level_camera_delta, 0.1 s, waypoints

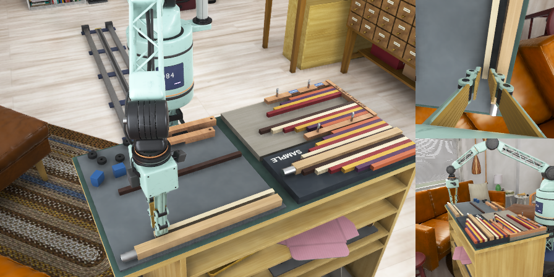R -129 875 764, 0 100 1, 44 1 -90, 20. Camera 927, 0 61 79, 100 0 0

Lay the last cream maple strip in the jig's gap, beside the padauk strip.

R499507501499500500500
